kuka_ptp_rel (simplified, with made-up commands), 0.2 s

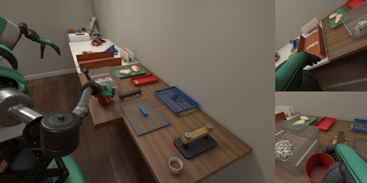R joints 84 72 -90 130 -135 39 -84, 475 -111 59, 8 61 -79, 99 -12 1, 73, tips 16 3 124, 21 91 125, 4 92 125, -13 87 122, -27 88 109. L joints -12 62 59 135 79 -101 20, 345 392 202, 0 0 -100, -100 0 0, 96, tips 15 12 123, 21 -106 124, 4 -106 125, -13 -107 122, -28 -104 102. Torso joints 241. Base. Camera 132 -839 560, 55 64 -53, 76 -65 0

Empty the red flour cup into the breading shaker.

R: PTP_REL {A1 -0.09, A2 -0.10, A3 -0.02, A4 -0.11, A5 -0.14, A6 -0.05, A7 0.06}
R: GRIP(75.2)
R: SET_thumb({thumb_x 0.0, thumb_y -3.8, thumb_z -0.1})
R: SET_index({index_x -0.1, index_y 3.1, index_z -0.2})
R: SET_middle({middle_x 0.0, middle_y 1.6, middle_z -0.1})
R: SET_ring({ring_x -0.1, ring_y 1.6, ring_z 0.0})
R: SET_little({little_x -0.2, little_y 1.9, little_z -0.3})
